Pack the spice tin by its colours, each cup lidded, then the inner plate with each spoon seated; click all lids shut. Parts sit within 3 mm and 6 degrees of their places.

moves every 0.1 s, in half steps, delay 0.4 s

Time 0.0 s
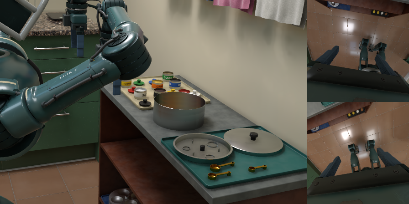C520 R476602553500600500531500405110e489559480 L441594615499600500532500405110e371549639

hold
B500501500
B501503498
B503507496
B505510495
B506514494
B507517492
B508520490
B509523488
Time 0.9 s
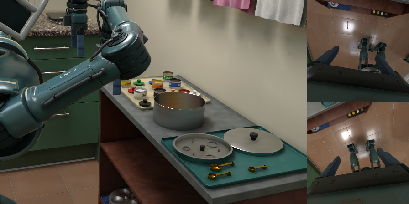C520 R476602553500600501531501405110e489559481 L442594616499600500532500405110e372549641

B510526487
B511528486
B513530485
B514532484
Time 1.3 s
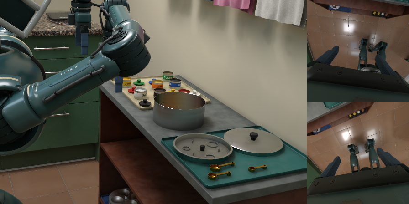C520 R478602559500600500528500404110e489559486 L445594623499600500529500404110e375549649

B514534483
B515536482
B515538481
B516538481
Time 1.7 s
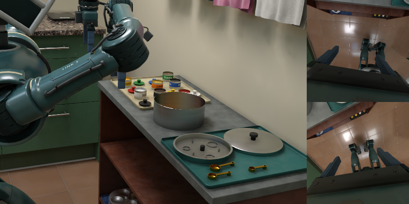C520 R480602568500600500524500403110e488559495 L450594633499600500525500403110e381549662

B516539481
B517539481
B517540480
B516539480
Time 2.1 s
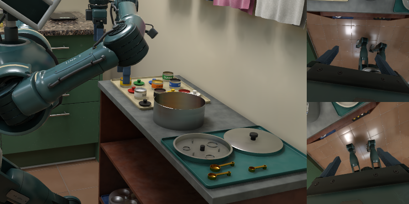C520 R483602578500600500520500402110e487559506 L456594645499600500521500402110e390549679

B516539480
B516538481
B516537482
B515536482
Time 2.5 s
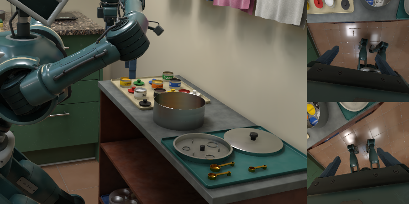C520 R488602591500600500514500401110e488559519 L464594659499600500515500401110e401549697

B514534483
B513532484
B512530485
B511528486
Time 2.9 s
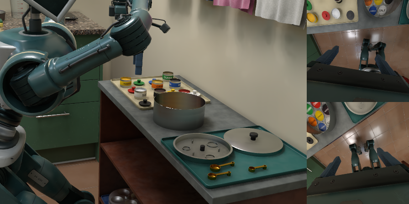C520 R494602605500600500508500400110e489559531 L475594674499600500509500400110e412549714

B511525487
B510523489
B508520490
B506517492
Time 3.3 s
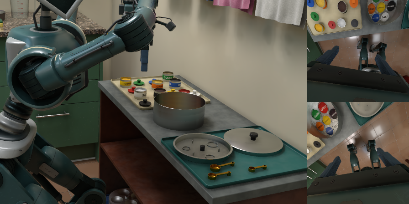C520 R499602615500600500503500400110e490559542 L483594685499600500504500400110e423549728

B505513493
B504510495
B503506497
hold
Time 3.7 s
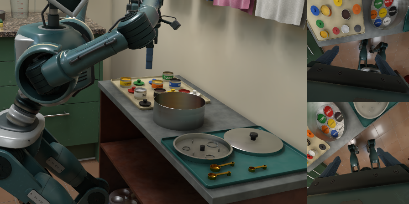C520 R503602622500600500499500400110e492559549 L490594693499600500500500400110e431549738

hold
hold
L499500502
L501500507500498500500
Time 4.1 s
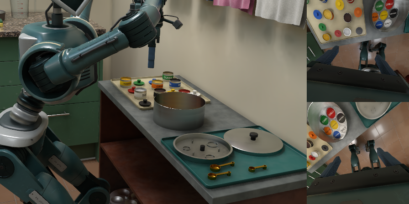C520 R505602625500600500498500400110e493559553 L492594696499600500499500400110e434549742

L504498517501494498500
L506498527500488496500e482506505
L506498537501484494500e475508507
L505498548501482494500e472512510
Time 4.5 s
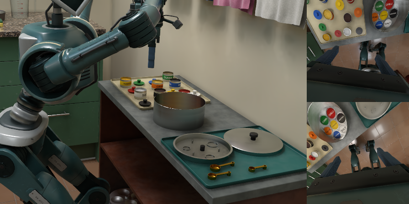C520 R505602625500600500498500400110e493559553 L492594696499600500499500400110e434549742

L504498556499478493500e468518513
L503502564499476493500e465522515
L501504572499474493500e463524515
L499508578499470493500e462530516
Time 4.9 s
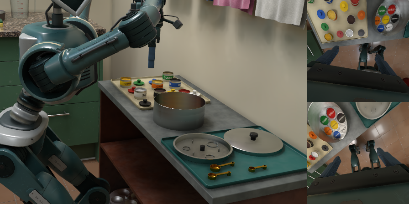C520 R505602625500600500498500400110e493559553 L494594701502600501507500400110e431551744

L495514583499470493500e464536517
L492520584498470495500e466540518
L490528583497470497500e469544517
L489536580496470498500e471548518
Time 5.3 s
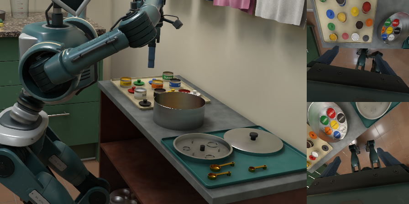C520 R505602625500600501498501400110e493559553 L494594715507600500524498403110e424556747

L488542578494470498500e475550518
L489546571496472500500e479552517
L489552565497476503500e489550515
L493556558496478505500e494552515
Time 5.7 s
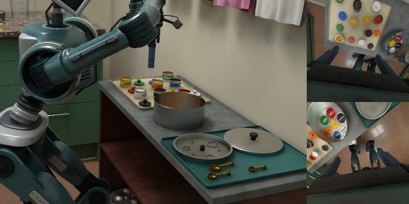C520 R505602625500600500498500400110e493559553 L493598733511599500545495411110e417564751

L494558550496480505500e501550513
L497556542498484506500e503548512
L500556535499486506500e510544511
L503552528499488506500e511538509
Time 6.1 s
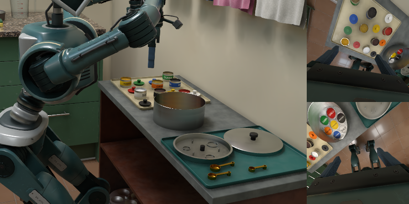C520 R505602625500600500498500400110e493559553 L491608748512599498562491422110e413576754

L503548523501490507500e512534507
L505542519501492507500e517532507
L506538516501494507500e517522505
L506532511502494505500e515518504
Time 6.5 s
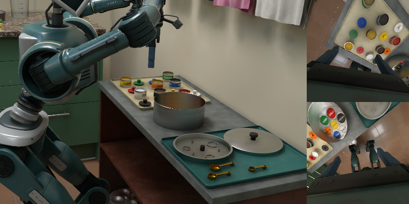C520 R505602625500600501498501400110e493558553 L490620757508600497572492431110e413586757

L505526509502496505500e514516504
L505520509503498503500e512510503
L504516506503498503500e504508502
L501510503e502506501
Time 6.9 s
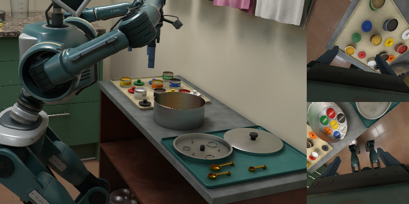C520 R505602625500600500498500400110e493559553 L491629762503600498576496435110e416592759

hold
L500500500
hold
hold
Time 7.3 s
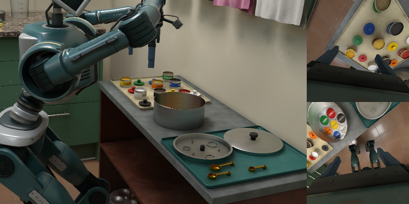C520 R505602625500600500498500400110e493558553 L492634763500600500578499437110e419595759

hold
L500524500500500500460
L502552501500500500460
L500574500500500500460
L500580500500500500460
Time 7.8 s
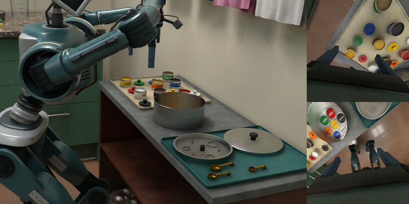C520 R505602625500600500498500400110e493559553 L492635763500600500578500437110e419595759

L500568500500500500460
L500550500500500500460
L500526500501500498460
L500508500501500498460
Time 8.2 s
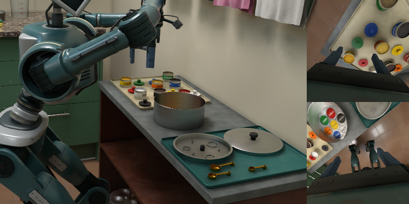C520 R505602625500600500498500400110e493559553 L492646763500600500578500437083e418595759

L500500500500500500460
L500500500500500500468
hold
hold
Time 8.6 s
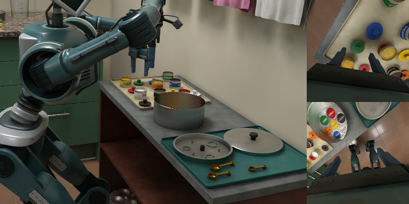C520 R505602625500600500498500400110e493559553 L492655763500600500578500437064e417594759

hold
hold
L499522502
L497544503
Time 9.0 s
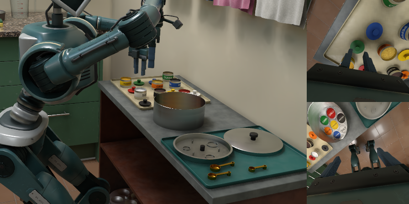C520 R505602625500600500498500400110e493559553 L492655763500600500578500437032e417594759

L499552502
L500544500
L500526500
L500510500
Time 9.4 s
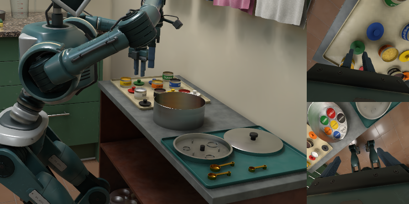C520 R505602625500600500498500400110e493559553 L492658764500600500578500437027e417594759

hold
L500500500500500500472
hold
hold
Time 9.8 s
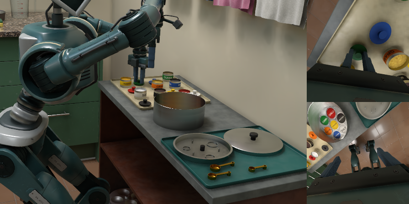C520 R505602625500600500498500400110e493559553 L492666764500600500578500437027e419594759

hold
hold
hold
L510472507
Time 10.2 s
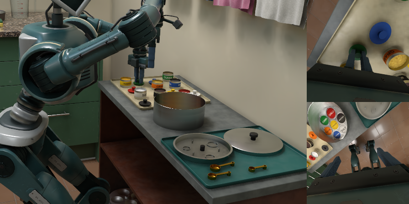C520 R505602625500600500498500400110e493559553 L492666764500600500578500437017e419594759

L522444514
L546436529
L570444545
L585458556
L590472558
